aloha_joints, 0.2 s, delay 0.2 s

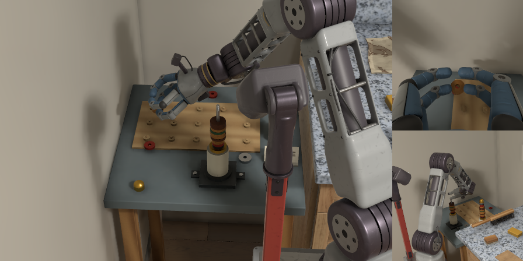R joints -32 27 114 89 49 -44, 720 477 133, -6 85 -52, 100 7 1, 10, tips 18 -17 128, 18 9 127, -18 19 131, -18 -19 132. Torso joints 299. Camera -563 249 1118, 77 7 -64, 8 -100 -2
[-0.558, 0.479, 1.989, 1.558, 0.856, -0.759, 0.08, 0.018, -0.017, 0.128, 0.018, 0.009, 0.127, -0.018, 0.019, 0.131, -0.018, -0.019, 0.132, 0.299]

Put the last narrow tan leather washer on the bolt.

[-0.498, 0.246, 2.122, 1.359, 0.921, -0.621, 0.08, 0.018, -0.017, 0.129, 0.018, 0.009, 0.127, -0.018, 0.009, 0.127, -0.018, -0.009, 0.127, 0.299]
